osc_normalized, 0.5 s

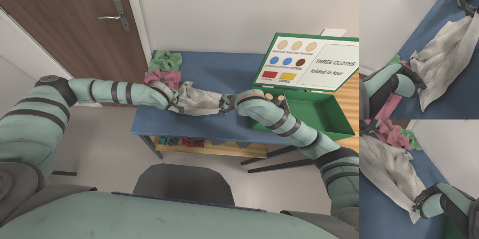R 465 -158 855, 0 0 -100, 99 16 0, 0, tips 14 36 103, 19 47 105, 3 47 104. L 470 71 852, 0 0 -100, -98 19 0, 0, tips 12 -45 99, 18 -38 102, 3 -46 104. Base. Head 6 54. Camera 134 7 1340, 46 6 -88, 10 -99 -1

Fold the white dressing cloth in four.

[0.011, -0.025, 0.233, 0.000, 0.000, 0.000, 1.00, 0.000, 0.000, 0.000, 0.000, 0.000, 0.000, 0.000, 0.000, 0.000, 0.008, -0.037, 0.237, 0.000, 0.000, 0.000, 1.00, 0.000, 0.000, 0.000, 0.000, 0.000, 0.000, 0.000, 0.000, 0.000, 0.000, 0.000, 0.000, 0.000, 0.000]
